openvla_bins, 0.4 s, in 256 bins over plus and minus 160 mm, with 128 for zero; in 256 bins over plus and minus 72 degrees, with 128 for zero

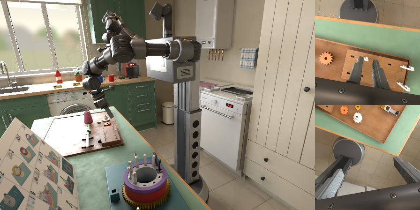R -317 -255 1278, 4 95 30, -87 -12 48, 110. L -269 59 1041, 39 83 41, 35 28 -89, 21. Base. Camera 482, -4 -95 -31

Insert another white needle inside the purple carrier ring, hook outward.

128 128 128 128 128 128 255 129 153 136 128 129 128 0 128 128 128
